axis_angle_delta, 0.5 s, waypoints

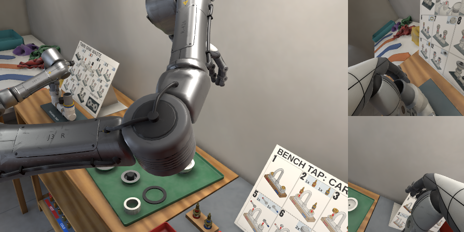R 668 -140 489, 0 0 -100, 100 0 0, 104, tips 9 -10 133, 25 112 135, 7 113 135, -11 113 131. L 405 747 113, 1 0 -100, 14 -99 0, 54, tips 13 -15 134, 26 -85 135, 7 -85 135, -11 -44 71. Base. Camera 239 -785 843, 42 75 -51, 88 -46 5

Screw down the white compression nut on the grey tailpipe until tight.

right position: 0.0 0.0 0.0; rotation: 0.84 -0.54 0.00 0.1
left position: 0.0 0.0 -0.1; rotation: 0.00 0.05 -1.00 15.6; gripper: 3.6; thumb: 0.1 -1.0 -0.1; index: -0.1 0.7 -0.1; middle: 0.0 0.5 -0.1; ring: 0.0 0.0 -0.2
base: 0.0 0.0 0.0
